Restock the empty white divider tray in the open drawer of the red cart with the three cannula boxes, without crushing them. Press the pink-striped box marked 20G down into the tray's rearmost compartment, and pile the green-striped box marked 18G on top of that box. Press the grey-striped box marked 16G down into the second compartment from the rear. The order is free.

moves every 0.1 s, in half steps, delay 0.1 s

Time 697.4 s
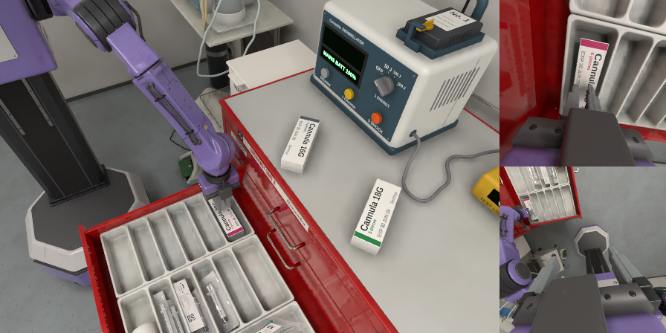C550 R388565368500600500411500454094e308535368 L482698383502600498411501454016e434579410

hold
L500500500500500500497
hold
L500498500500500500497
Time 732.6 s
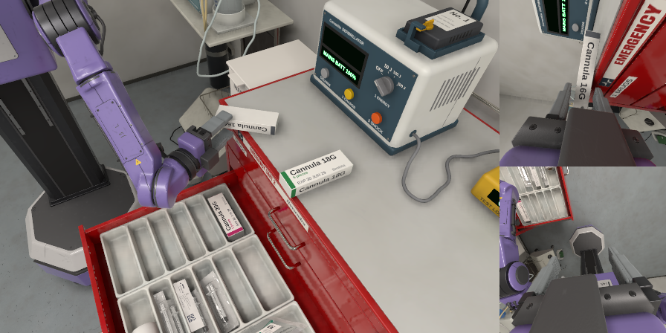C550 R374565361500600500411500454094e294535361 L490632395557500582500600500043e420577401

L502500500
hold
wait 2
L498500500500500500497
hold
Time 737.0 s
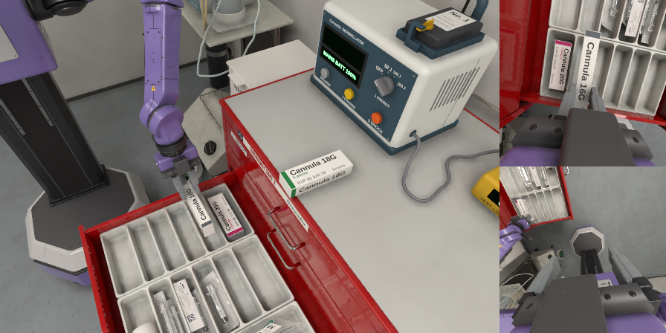C550 R374565361500600500411500454094e294535361 L464680379517594471412501453027e454560446

L510544508
L508532506
L504518502
hold
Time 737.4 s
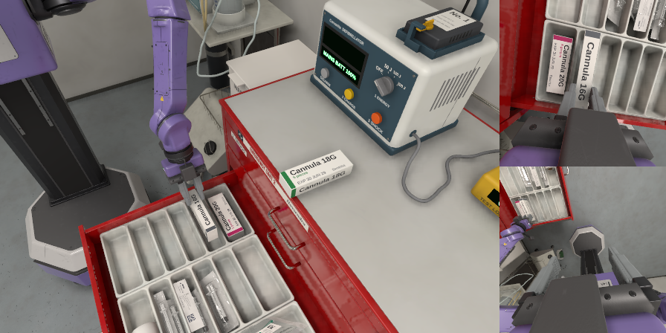C550 R374565361500600500411500454094e294535361 L465687381516594470412500453027e456566445

L502500500
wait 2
L500500500
L502504498500502500500
L504508498502504500500
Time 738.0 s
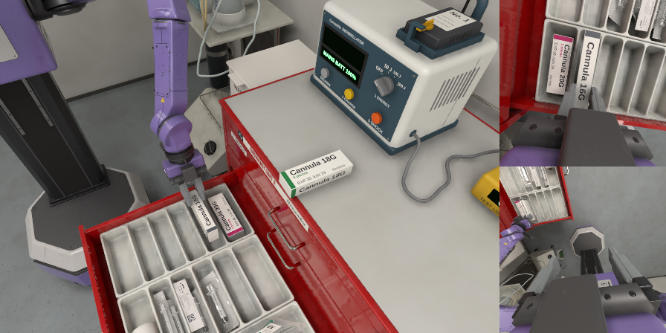C550 R374565361500600500411500454094e294535361 L465688381516594470412500453027e456567445

L504510496
L504512498
L502512498502502502500
L502512500
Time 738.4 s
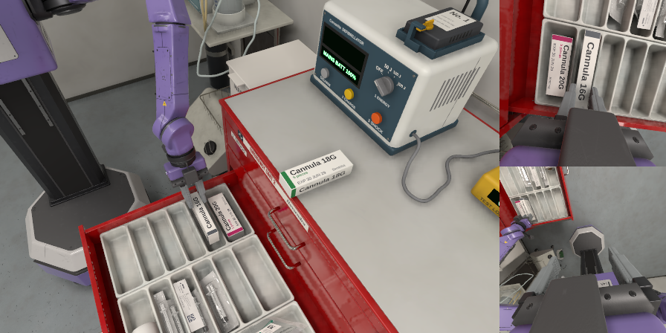C550 R374565361500600500411500454094e294535361 L466690380515594471411500454027e455568443

L500512500
L498512500
L500512500
L500512500
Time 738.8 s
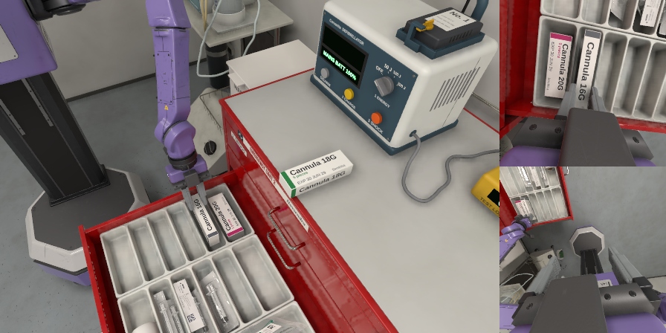C550 R374565361500600500411500454094e294535361 L466692380514595471411500455027e455569441

L500512500
L498512500
L500510500
L500512500
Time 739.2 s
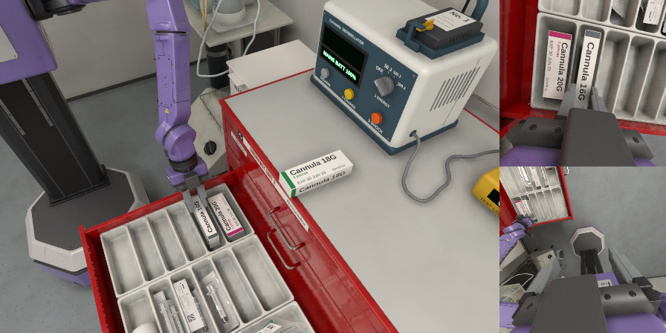C550 R374565361500600500411500454094e294535361 L466694380514595471411500455027e455571441

L500512500
L500512500
L500510500
L500512500
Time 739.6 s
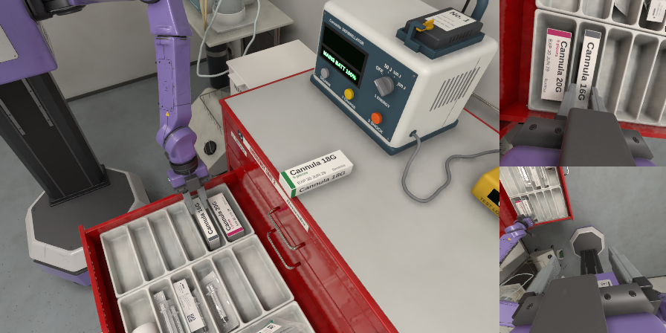C550 R374565361500600500411500454094e294535361 L466696380514595471411500455027e455573440

L500512500
L500510500
L500508500
L500500500
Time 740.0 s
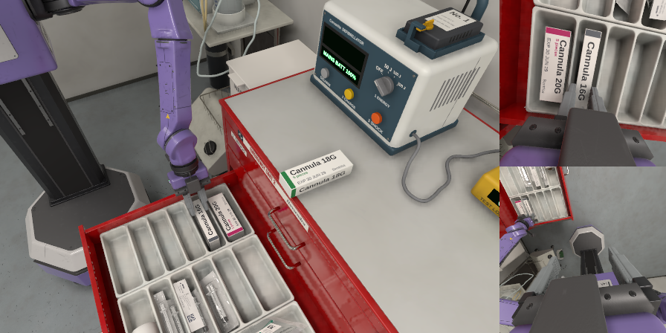C550 R374565361500600500411500454094e294535361 L466698380514595471411500455027e456575439

hold
hold
hold
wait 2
L500500500500500500506
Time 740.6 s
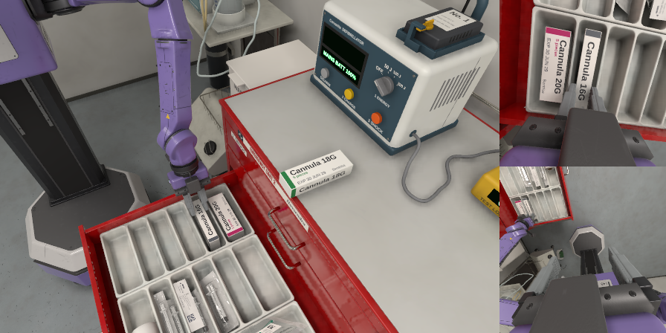C550 R374565361500600500411500454094e294535361 L466698380514595471411500455027e456575439

hold
hold
hold
L500478502500500500539
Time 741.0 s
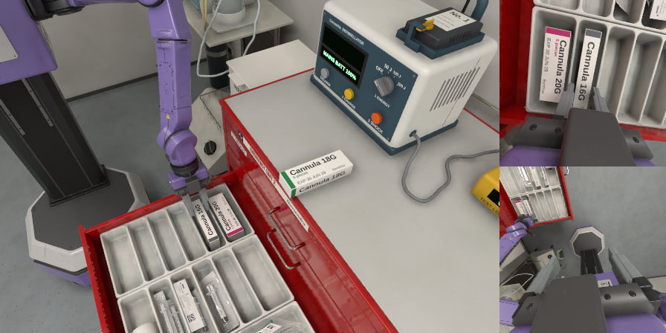C550 R374565361500600500411500454094e294535361 L466698380514595471411500455033e456575439

L500454500
L504428494498494498500
L506416486498488494500
L516402474494470490500
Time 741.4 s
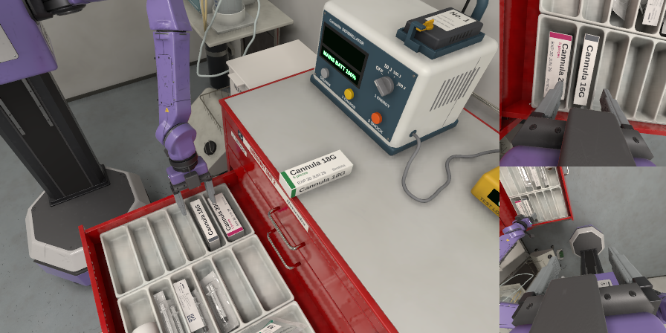C550 R374565361500600500411500454094e294535361 L467692380515594471411500455072e455569441

L527392462492454484500
L535384455490442480500e470438492
L537382451490440478500
L539380451490440478500
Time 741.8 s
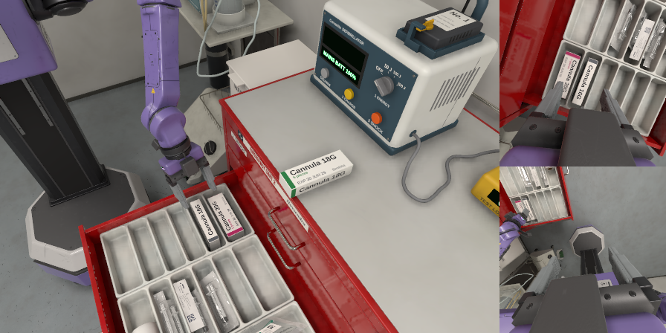C550 R374565361500600500411500454094e294535361 L471673374529591472424504435072e451558442

L543382451488438478500
L549390455488436476500e447458455
L557398459488438476500
L569404461490444480500
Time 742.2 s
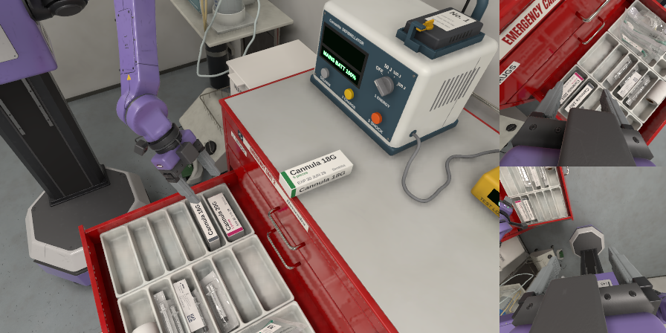C550 R374565361500600500411500454094e294535361 L478652366550584481455507411072e443548436

L579406459492450482500
L591412461492458484500
L597422463492462486500e495530462
L598434469494468488500e505542464
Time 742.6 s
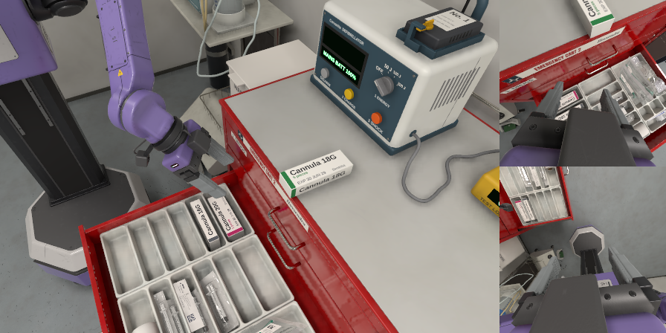C550 R374565361500600500411500454094e294535362 L491636359563577496487505401072e437547428

L594446473494470488500e507552462
L582460479496476490500
L568468483496480490500
L552476487496486492500
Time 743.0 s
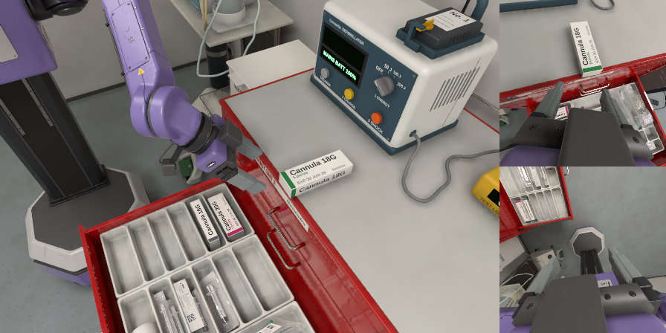C550 R374565361500600500411500454094e294535361 L508625354568573506507502400072e437556422

L538482491498490494500
hold
L508496498500498498500
L502498500
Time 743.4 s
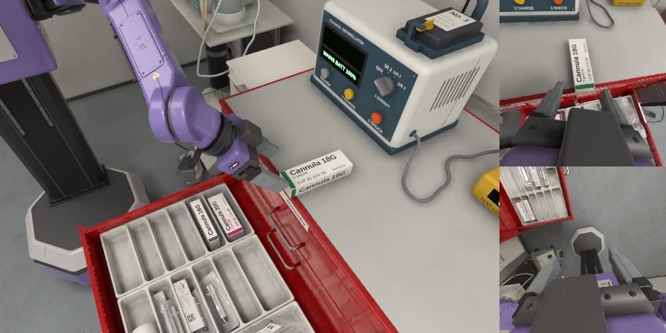C550 R374565361500600500411500454094e294535361 L516622352570571510514500401072e437563417

hold
hold
L510512502
L522524502
L530534504
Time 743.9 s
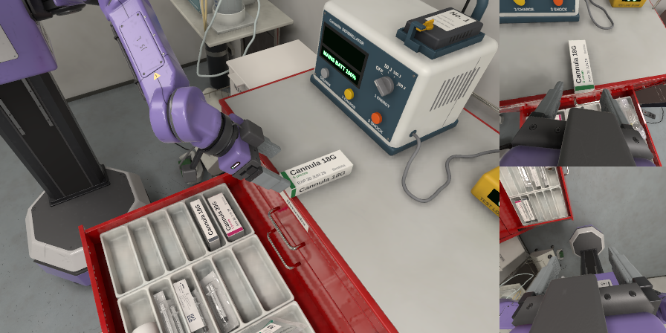C550 R374565361500600500411500454094e294535361 L516622352570570510514500401072e437563417

L530532504
L524528504
L520522504
L516516502
